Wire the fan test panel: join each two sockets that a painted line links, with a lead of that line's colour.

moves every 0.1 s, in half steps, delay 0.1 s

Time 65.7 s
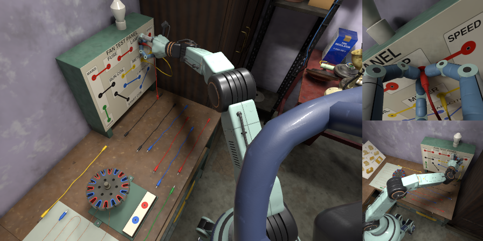C550 R461623466414514549536585538014t500486631i514506633m485506633e537591355

Ri500502499
R504500497503498504500t500499501
R511502492506494513500
R518504489509494519500t500501500i498499499m502499499
R524504488509494517500t500504498i495497497m506497497
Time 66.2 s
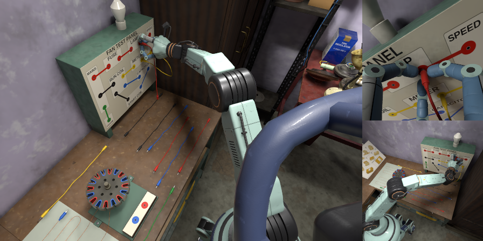C550 R462623465412507548530586542017t500484633i515509632m485508632e538592356

R521500491506496513500t500502499i498499499m502499499
R511500494503498508500t500505498i494497497m506497497
Rt500499501i501501502m498501502
Ri502501502
Rt500503501i498499502m502499502
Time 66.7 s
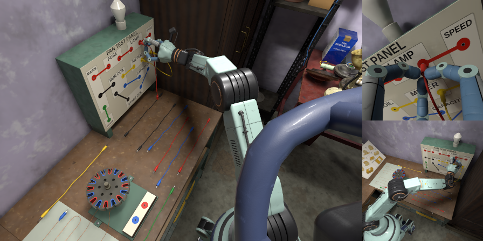C550 R466623463411498546522586546009t500487631i511506631m489506631e539592356

Rt500504501i497498501
Rt500505500
Rt500505500i500499500m501500500
Rt500505500i500500499m500500499
Rt500503498i494497496m506497496
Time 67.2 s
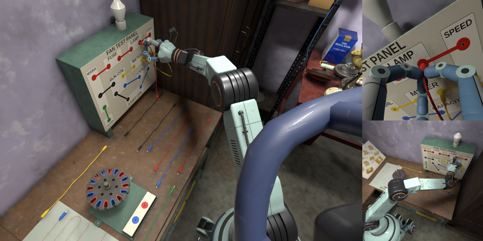C550 R466623463411498546522586546005t500492633i510506633m490506633e539592356

Rt500511490i482489484m518489484
Rt500518482i473484471m527484471
R496498503t500522478i470483465m530483465
R493498505i470484465
R487500506
